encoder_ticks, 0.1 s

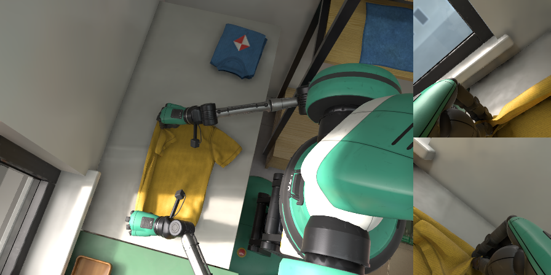R joints -1 25 -21 94 -6 -33 35, 505 -209 37, 33 1 -94, 94 4 33, 0, tips 15 42 124, 22 52 126, 4 49 126, -13 47 122, -28 49 109. L joints 24 35 -64 91 -24 -52 86, 504 137 29, 36 3 -93, -93 -7 -36, 0, tips 15 -38 125, 22 -52 126, 6 -51 126, -13 -47 122, -27 -49 110. Torso joints 447. Base. Camera 247 195 1199, 8 -32 -94, -97 -24 0
2041,2327,1814,3121,1980,1671,2443,0,15,42,124,22,52,126,4,49,126,-13,47,122,-28,49,109,2324,2447,1320,3085,1781,1452,3026,0,15,-38,125,22,-52,126,6,-51,126,-13,-47,122,-27,-49,110,447,0,0,2048

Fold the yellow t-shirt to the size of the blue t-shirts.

2052,2341,1803,3118,2011,1657,2433,0,22,87,95,18,24,111,5,33,117,-13,47,122,-28,49,109,2328,2458,1319,3100,1827,1448,2996,0,22,-84,95,18,-22,110,5,-37,118,-13,-47,122,-28,-50,109,447,0,0,2048
